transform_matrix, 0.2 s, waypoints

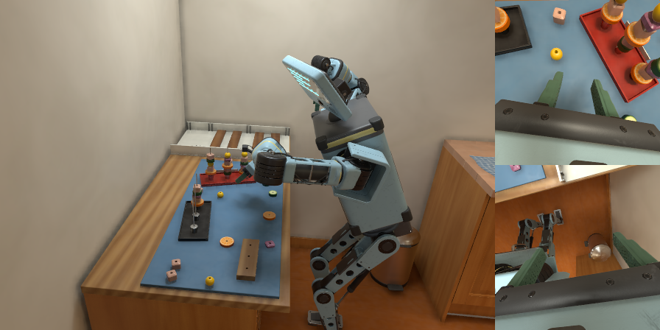R 157 -396 1195, 0 0 -100, 1 -100 0, 110. L 484 39 986, 60 -24 -77, -36 -93 0, 47. Base. Camera 338 1462 1761, 8 -89 -45, -99 -10 2
right matrix: 1.000 0.006 0.002 0.157 0.006 -1.000 -0.001 -0.396 0.002 0.001 -1.000 1.195; gripper: 0.110
left matrix: 0.714 -0.363 0.599 0.484 -0.277 -0.932 -0.235 0.039 0.643 0.002 -0.765 0.986; gripper: 0.047
base: 0.000 0.000 0.000

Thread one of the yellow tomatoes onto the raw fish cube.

left matrix: 0.652 -0.512 0.560 0.459 -0.385 -0.859 -0.337 -0.011 0.653 0.004 -0.757 0.985
